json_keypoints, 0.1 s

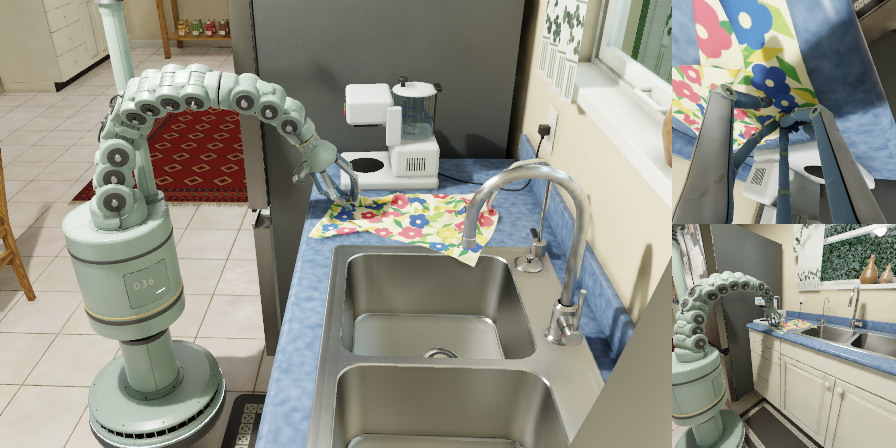R 472 467 960, 21 47 -86, -69 69 21, 46, tips 0 -37 191, 0 0 187, 22 30 192, -8 11 190, -13 -4 190. Camera 1551 -505 1707, -66 56 -49, 66 75 -2
{"arm": {"points": [447.3, 410.1, 1062.8, 494.8, 444.1, 952.9, 449.1, 489.5, 967.0], "thumb": [0.0, -37.0, 191.4], "index": [-0.1, 0.0, 186.5], "middle": [21.9, 30.2, 191.9], "ring": [-7.7, 10.7, 189.8], "little": [-12.8, -4.2, 189.8]}}

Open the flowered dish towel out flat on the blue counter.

{"arm": {"points": [447.3, 410.1, 1062.8, 489.0, 449.9, 954.7, 454.9, 483.8, 965.2], "thumb": [0.0, -37.1, 191.4], "index": [-1.5, 0.6, 185.9], "middle": [21.6, 30.4, 192.0], "ring": [-0.9, 1.4, 187.4], "little": [-2.0, -0.2, 187.4]}}
